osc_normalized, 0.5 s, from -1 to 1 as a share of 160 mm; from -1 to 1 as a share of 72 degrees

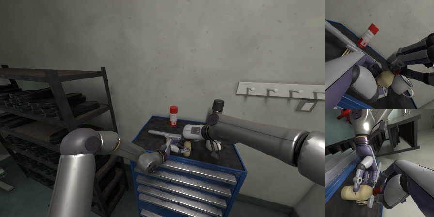R 568 -26 1081, 63 6 -77, 9 98 15, 1, tips 9 32 136, 23 59 136, 5 39 119, -11 28 71. L 571 -21 1022, 29 -94 -21, -96 -29 -1, 35, tips 17 -26 136, 25 -77 138, 5 -77 139, -14 -74 134. Camera 59 18 1480, 90 17 -40, 19 -98 0

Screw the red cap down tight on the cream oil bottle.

[-0.001, 0.007, 0.001, 0.002, -0.003, -0.052, 1.00, 0.000, 0.000, 0.000, 0.000, 0.000, 0.000, 0.000, 0.000, 0.000, 0.000, 0.000, 0.000, 0.000, 0.000, 0.000, 0.000, 0.000, 0.000, 0.63, 0.000, 0.000, 0.000, 0.000, 0.000, 0.000, 0.000, 0.000, 0.000, 0.000, 0.000, 0.000]
